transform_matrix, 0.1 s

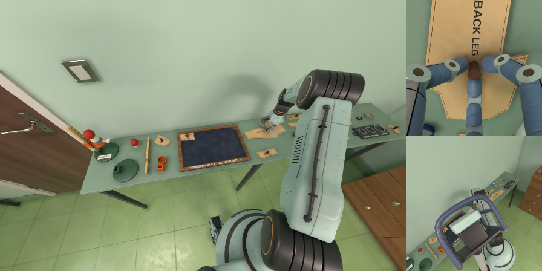R 501 -307 22, 1 1 -100, 94 -34 0, 19, tips 0 -17 147, 15 9 147, -16 9 147. Base. Camera 42 198 713, 57 -10 -82, -17 -98 0
matrix: 0.337 0.941 0.006 0.501 0.941 -0.337 0.006 -0.307 0.008 0.004 -1.000 0.022; gripper: 0.019; thumb: 0.000 -0.017 0.147; index: 0.015 0.009 0.147; middle: -0.016 0.009 0.147
base: 0.000 0.000 0.000

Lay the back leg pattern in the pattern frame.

matrix: 0.337 0.941 0.006 0.501 0.941 -0.337 0.006 -0.307 0.008 0.003 -1.000 0.022; gripper: 0.010; thumb: 0.000 -0.012 0.147; index: 0.011 0.006 0.147; middle: -0.012 0.007 0.147
